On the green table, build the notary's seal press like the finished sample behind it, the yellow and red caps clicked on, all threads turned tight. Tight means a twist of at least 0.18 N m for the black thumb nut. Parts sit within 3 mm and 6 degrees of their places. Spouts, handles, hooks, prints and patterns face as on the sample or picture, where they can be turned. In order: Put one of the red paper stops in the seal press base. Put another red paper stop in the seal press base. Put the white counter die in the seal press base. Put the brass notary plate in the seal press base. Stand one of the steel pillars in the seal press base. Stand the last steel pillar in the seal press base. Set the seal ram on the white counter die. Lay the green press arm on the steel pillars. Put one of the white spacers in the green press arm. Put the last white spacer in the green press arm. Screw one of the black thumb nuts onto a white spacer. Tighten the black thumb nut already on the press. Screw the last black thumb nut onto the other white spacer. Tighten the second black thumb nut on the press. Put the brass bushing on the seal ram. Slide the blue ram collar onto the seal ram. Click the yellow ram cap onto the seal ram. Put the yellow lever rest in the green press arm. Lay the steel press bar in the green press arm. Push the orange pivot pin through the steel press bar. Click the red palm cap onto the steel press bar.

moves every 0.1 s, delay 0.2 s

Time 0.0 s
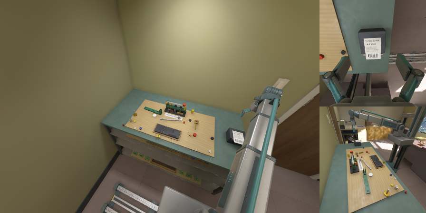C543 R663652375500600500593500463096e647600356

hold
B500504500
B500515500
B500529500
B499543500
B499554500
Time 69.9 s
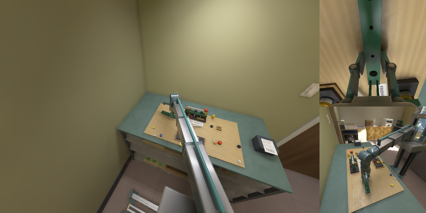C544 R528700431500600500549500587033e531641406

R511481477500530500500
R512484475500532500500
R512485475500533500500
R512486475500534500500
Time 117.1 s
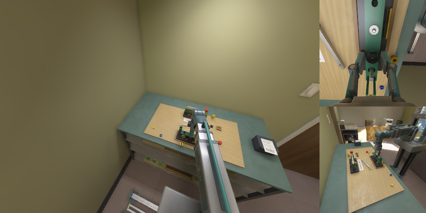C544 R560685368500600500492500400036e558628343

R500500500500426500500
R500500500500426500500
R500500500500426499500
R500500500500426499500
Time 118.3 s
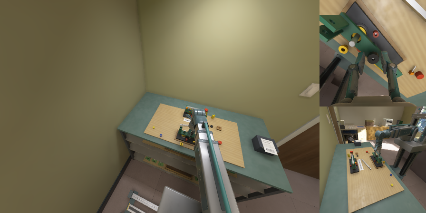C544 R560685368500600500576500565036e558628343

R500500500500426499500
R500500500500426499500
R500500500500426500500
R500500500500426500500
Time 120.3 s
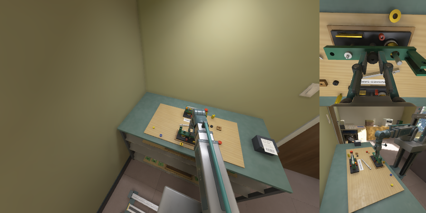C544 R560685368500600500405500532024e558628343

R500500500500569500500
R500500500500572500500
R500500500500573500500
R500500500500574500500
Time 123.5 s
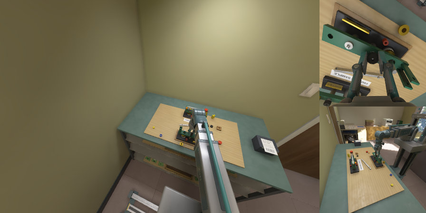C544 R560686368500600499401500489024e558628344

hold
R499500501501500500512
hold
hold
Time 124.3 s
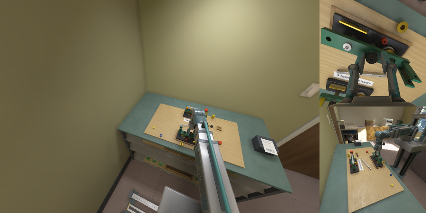C544 R560686369500600500400500491036e558628343

R500500500500437500500
R500500500500428500500
R500500500500425500500
R500500500500424500500
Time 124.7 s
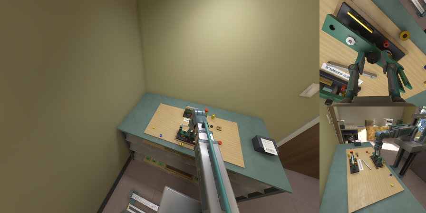C544 R560686369500600500414500449036e558628344

R500500500500423500500
R500500500500423500500
R500500500500423500500
R500500500500423500500
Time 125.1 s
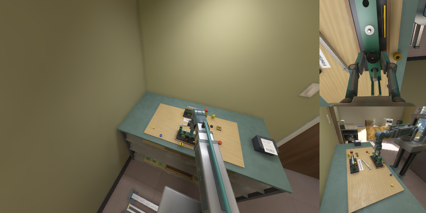C544 R560686369500600500478500402036e558628344

R500500500500423499500
R500500500500422499500
R500500500500422500500
R500500500500423500500
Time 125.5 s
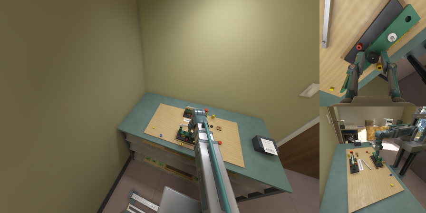C544 R560686369500600500556500417036e558628344

R500500500500423500500
R500500500500423500500
R500500500500423500500
R500500500500427500500
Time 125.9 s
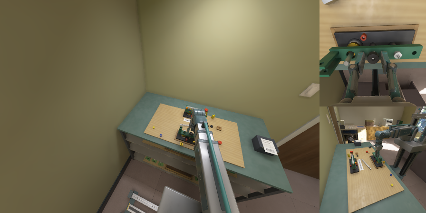C544 R560686369500600500599500485036e558628343

R500500500500445500500
hold
hold
R500500500500495500464
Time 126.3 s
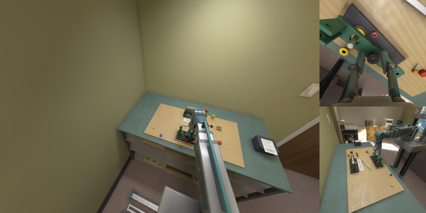C544 R560686369500600500585500553036e558628343

hold
hold
hold
hold
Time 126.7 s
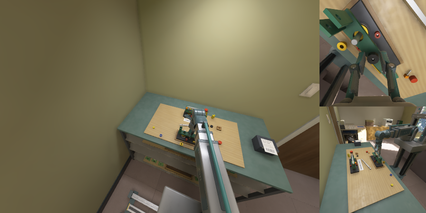C544 R560686369500600500580500560025e558628343

hold
R500500500500504500500
R500500500500521500500
R500500500500542500500
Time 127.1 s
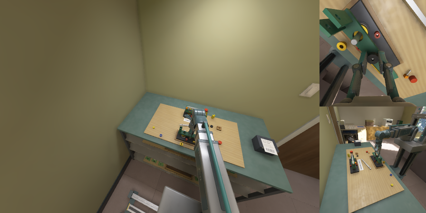C544 R560686369500600500580500559024e558628343

R500500500500559500500
R500500499500567500500
R500500499500570500500
R499500499500571500500
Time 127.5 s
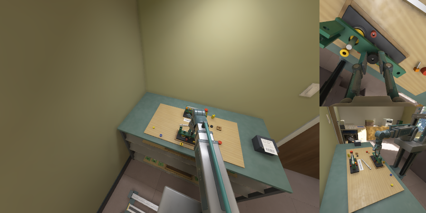C544 R560686369500600500598500521024e558628343

R499500499500572500500
R499500499500572500500
R499500499500572500500
R499500499500572500500
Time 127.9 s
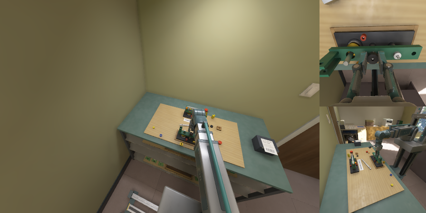C544 R561686369500600500586500449024e558628343

R499500500500572500500
R499500500500568500500
R499500500500551500500
hold
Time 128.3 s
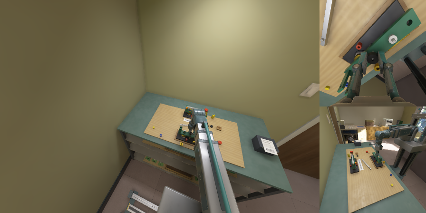C544 R561686368500600500526500404024e558628344

hold
hold
hold
hold
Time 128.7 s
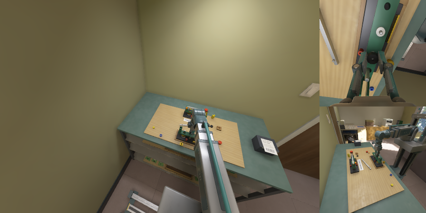C544 R561686368500600500492500400024e558628344

R499500500500514500500
R499500500500529500500
R499500500500541500500
R499500500501544500500
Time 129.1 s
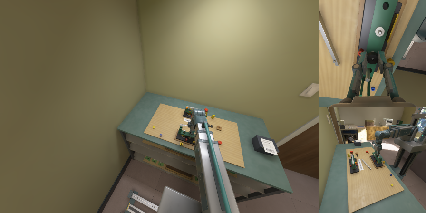C544 R561686368500600500485500401024e558628344

R499500500501533500500
R499500500501520500500
hold
hold
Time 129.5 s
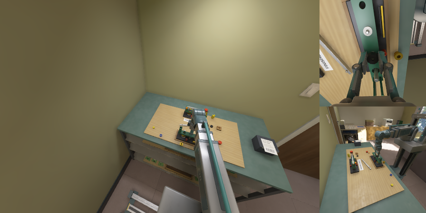C544 R561686368500600499447500415024e558628344

hold
hold
R499500500500516500500
R499500500500532500500
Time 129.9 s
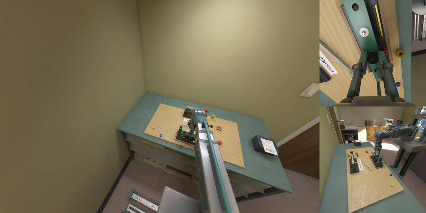C544 R561686368500600500442500418024e558628344

R499500500500546500500
R499500500500549500500
R499500500500538500500
hold
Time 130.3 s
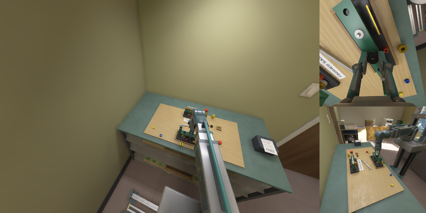C544 R561686368500600499420500440024e558628344

hold
hold
hold
hold
